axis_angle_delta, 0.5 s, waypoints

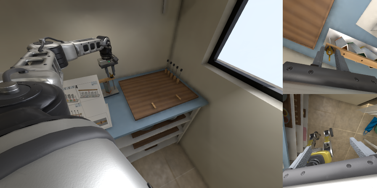R 249 -205 406, 0 0 -100, 0 -100 0, 110. L 398 622 154, 0 0 -100, -98 18 0, 30. Base. Head 43 44. Camera 100 56 541, 53 49 -69, 68 -73 0

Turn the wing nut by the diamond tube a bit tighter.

left position: 0.0 0.0 0.0; rotation: 0.00 0.00 -1.00 33.5
base: 0.0 0.0 0.0
